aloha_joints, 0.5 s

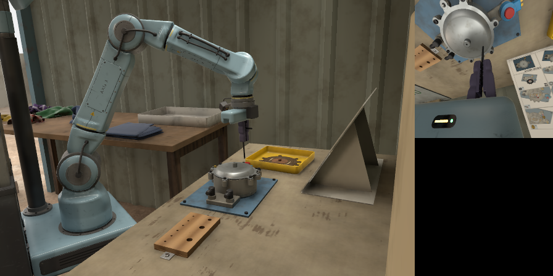R joints 16 20 -16 97 -16 73 21, 483 -236 166, 1 -3 -100, 97 26 0, 3. Torso joints 390. Base. Camera -103 -985 405, 51 83 -24, 85 -53 -4
[0.280, 0.356, -0.288, 1.693, -0.271, 1.275, 0.363, 0.04, 0.390, 0.000, 0.000, 0.000]

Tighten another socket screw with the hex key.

[0.387, 0.238, -0.089, 1.858, -0.276, 1.132, -0.496, 0.00, 0.390, 0.000, 0.000, 0.000]
